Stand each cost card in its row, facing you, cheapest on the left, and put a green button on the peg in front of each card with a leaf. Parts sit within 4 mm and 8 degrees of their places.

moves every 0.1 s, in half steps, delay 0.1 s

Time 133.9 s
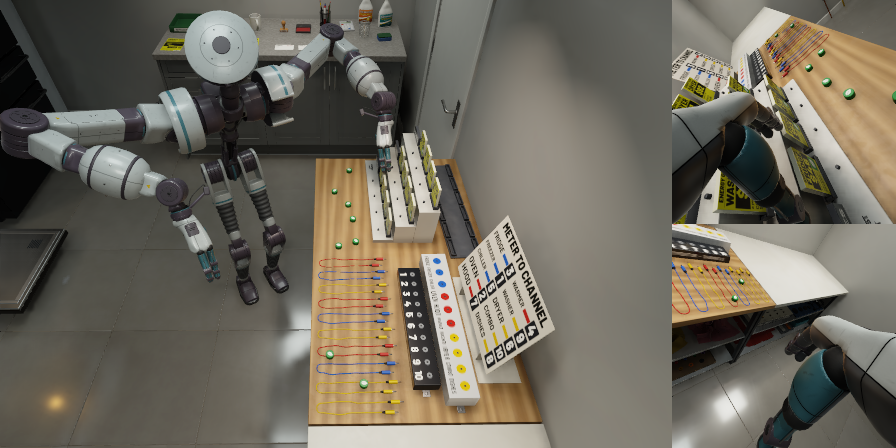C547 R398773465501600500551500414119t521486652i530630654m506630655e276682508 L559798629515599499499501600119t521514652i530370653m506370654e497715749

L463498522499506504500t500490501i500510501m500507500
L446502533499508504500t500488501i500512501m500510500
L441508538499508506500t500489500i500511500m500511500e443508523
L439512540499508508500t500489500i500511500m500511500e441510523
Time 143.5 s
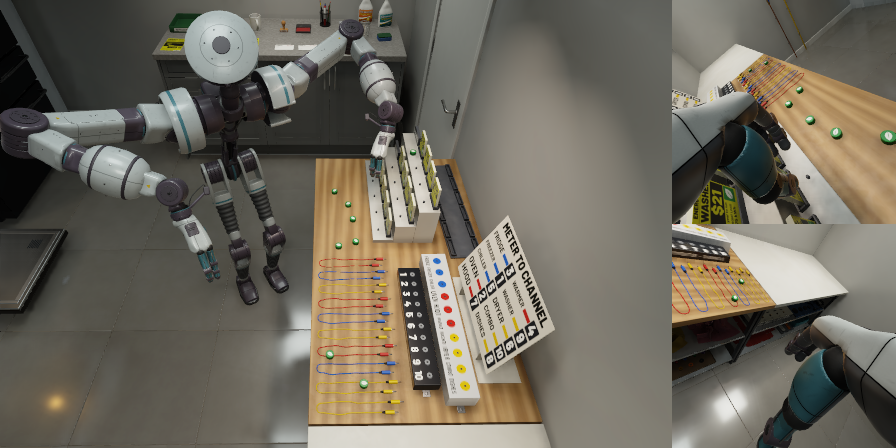C547 R398773465501600500551500414119t521486652i530630654m506630655e276682508 L542801605499600496528504596038t521471653i530413655m506413654e523706731

L412568453498516498500
L412570455500516500500
L417574458500516500500
L434576466500512500500
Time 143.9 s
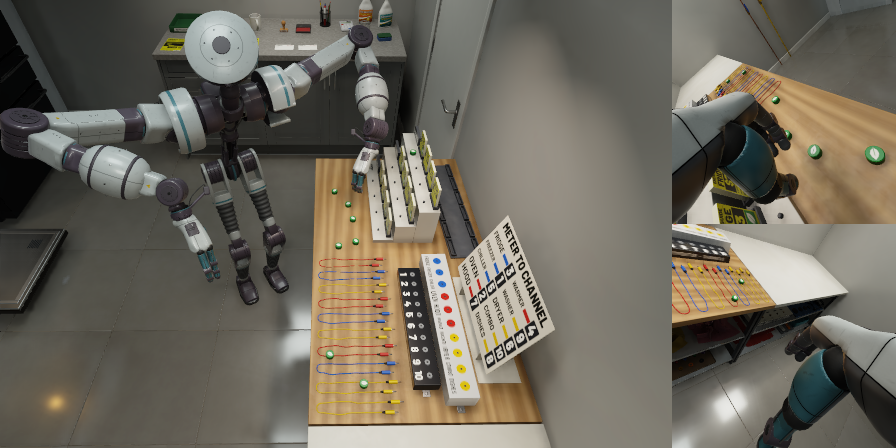C547 R398773465501600500551499414119t521486652i530630654m506630655e276682508 L526814597499600496537504593038t521471653i530413655m506413654e534710721

L456570478500508500500
L478544489
L493516497
hold
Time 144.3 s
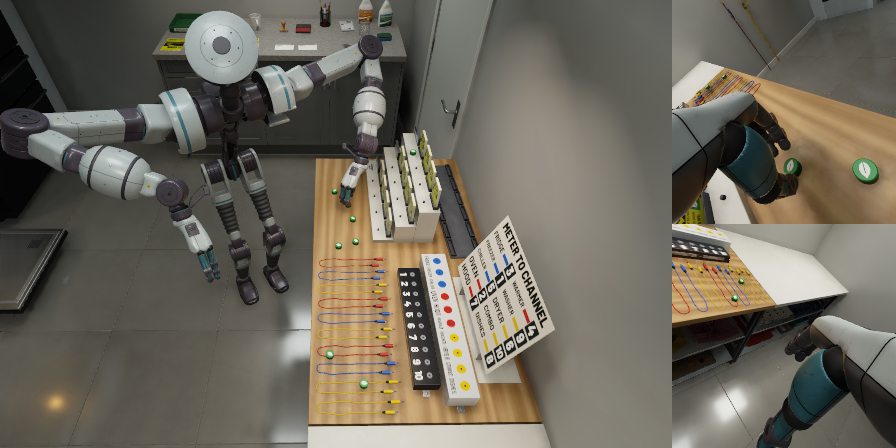C547 R398773465501600500551500414119t521486652i530630654m506630655e276682508 L519825593499600496542504591038t521471653i530413655m506413654e539714714

hold
L500500500
L500510500t500497500i500504500m500503500
L500526498t500496500i500506500m500505500
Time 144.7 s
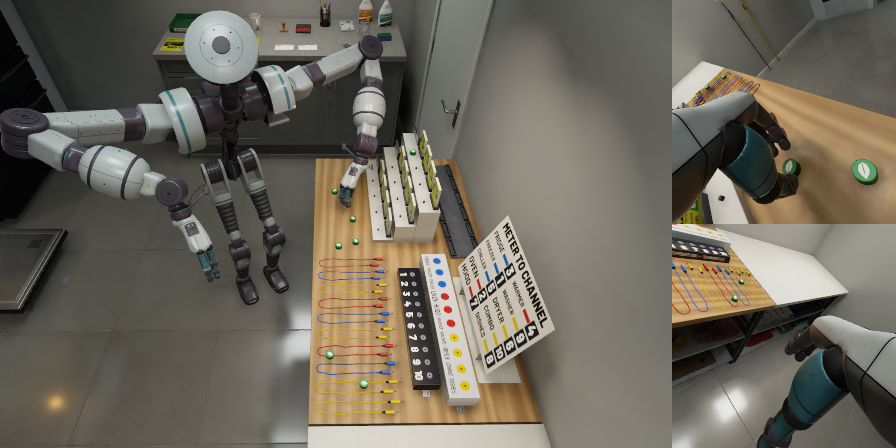C547 R398773465501600500551499414119t521486652i530630654m506630655e276682508 L518825593499600496542504591037t521471653i530413655m506413654e539714714

L500534498t500496500
L500528498t500496500i500506500m500505500
L502514500t500497500i500506500m500505500
Lt500497500i500506500m500505500
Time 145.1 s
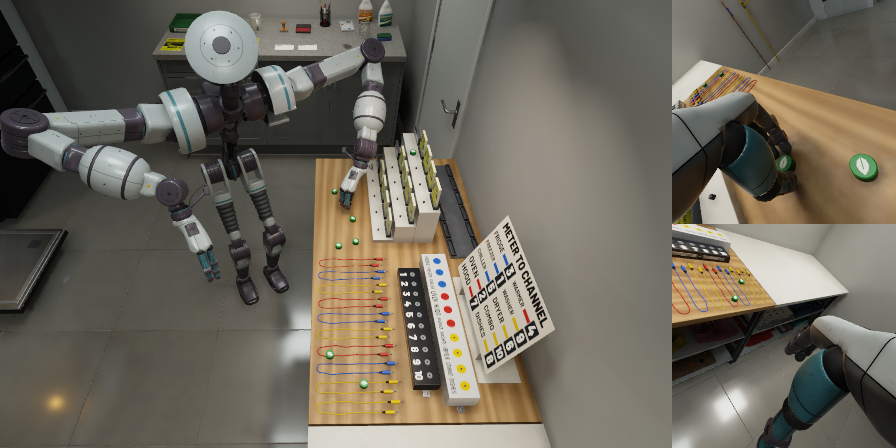C547 R398774465501600500551500414119t521486652i530630654m506630655e276682508 L518831593499600496541504591026t521467653i530420655m506419654e541716712

L500504500t500497500i500506499m500505500
Lt500501500i500501499m500505500
L500504500m500505500
Lt500497499i499503499m500501499
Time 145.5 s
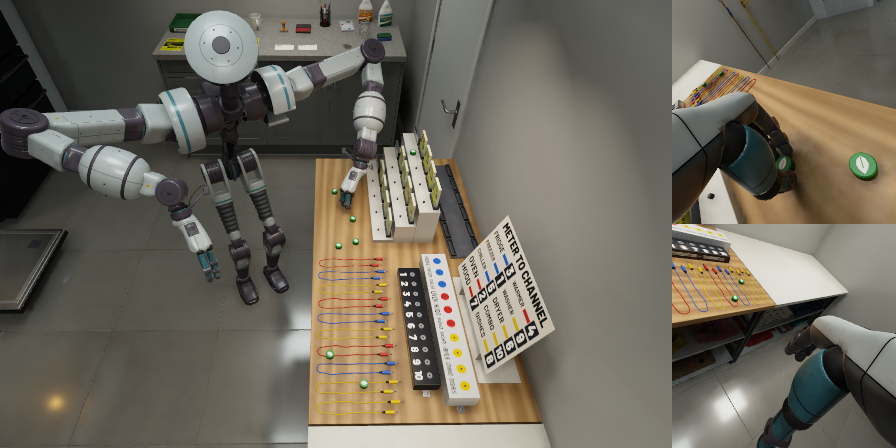C547 R398774465501600500551500414119t521486652i530630654m506630655e276682508 L518831593499600496542504591021t521466653i530424654m506425655e542716712

Lt501491498i499508498m500501498
Lt501484497i499511497m500503498
L500486500t501483496i500511497m500504498
L500458500
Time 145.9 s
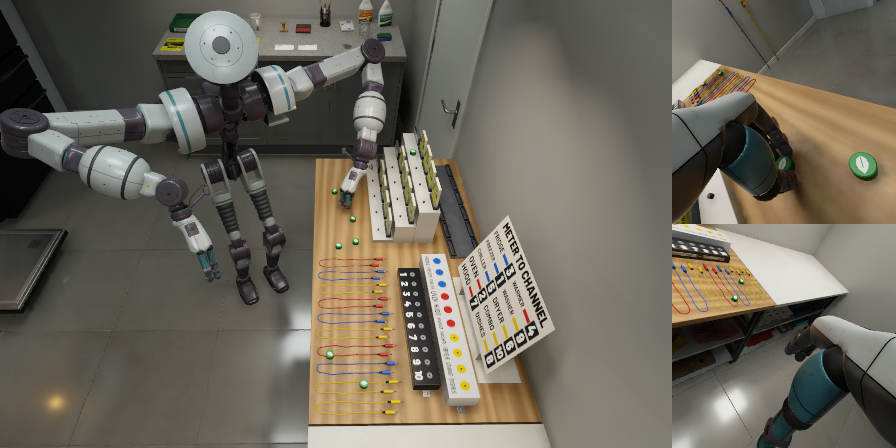C547 R398773465501600500551500414119t521486652i530630654m506630655e276682508 L518831593499600496542504591019t521465653i530426654m505425654e541716712

L509428505t502487497i500509498e469474537
L519408515t502490498i499507498m501503499e455470550
L535404527500496500500t502488497i499508497m501504499e444466559
L549414539500488500500t502486497i499510497
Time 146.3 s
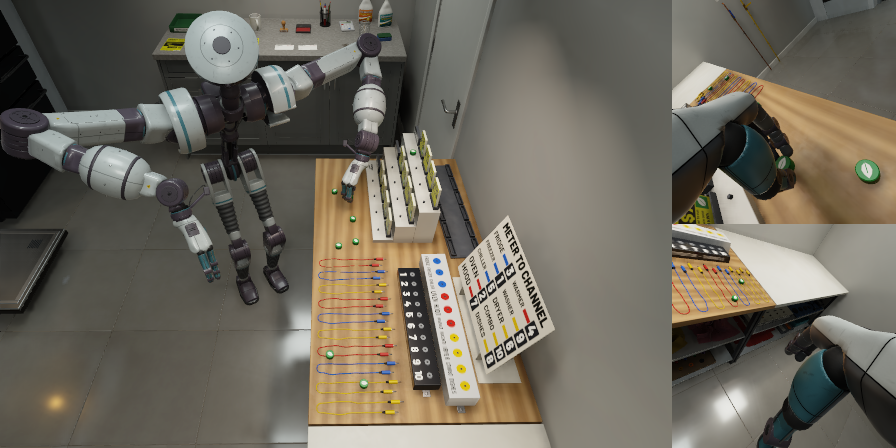C547 R398774465501600500551500414119t521486652i530630654m506630655e276682508 L521816595499600496541504591019t521464653i530426655m506424654e533710721

L566432548500480500500t502484496i500510496m500505498
L578450557500476502500
L585464562500476502500
L587470563500478500500i499510497
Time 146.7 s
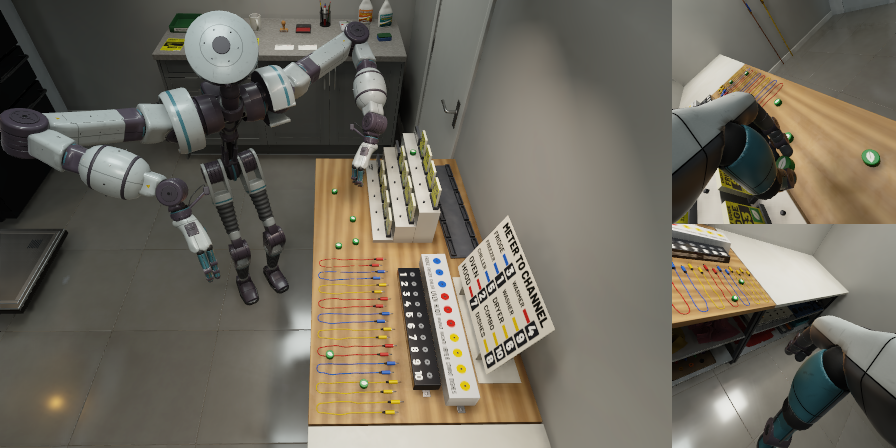C547 R398774465501600500551500414119t521486652i530630654m506630655e276682508 L534803604500600496529504596018t521464653i531426654m505425654e521704732

L587472565500478500500
L587474565500478500500t502490497i499507498m501503499e455498533
L587474563500478500500e460502529
L589474563500478500500t502489497
